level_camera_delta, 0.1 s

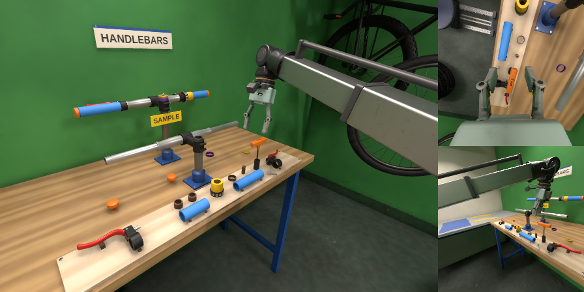R 133 251 707, -14 96 -22, -85 0 53, 54. Base. Camera 1242, 1 42 91, 100 -3 0

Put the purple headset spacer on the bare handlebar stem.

R500500500 B560500501
